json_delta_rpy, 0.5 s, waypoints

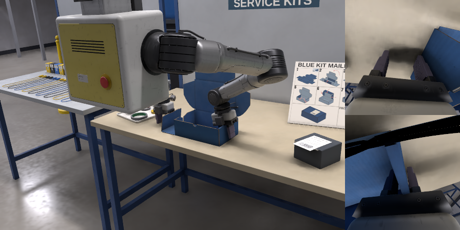R 481 -119 828, 0 -24 -97, 0 -97 24, 24. L 485 247 818, 0 0 -100, 1 -100 0, 59. Base. Camera -694 -838 1416, 71 62 -33, 64 -77 -7

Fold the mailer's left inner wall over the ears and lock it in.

{"right": {"position": {"x": -5.7, "y": -0.7, "z": -10.0}, "rotation": {"roll": -0.2, "pitch": 0.2, "yaw": 0.1}}, "left": {"position": {"x": -3.4, "y": -9.5, "z": 13.1}, "rotation": {"roll": -13.8, "pitch": 0.1, "yaw": -0.2}, "grip": 0.60}}
